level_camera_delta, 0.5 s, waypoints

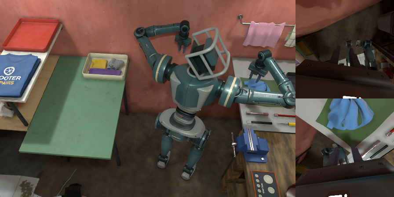R 686 1243 1122, 1 100 -1, 73 -1 -68, 37. L 233 1231 1398, 0 100 0, 77 0 -64, 28. Base. Camera 2274, -1 79 61, 100 1 0

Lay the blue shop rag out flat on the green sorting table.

R626541593501518500494 L500500500 B500500500
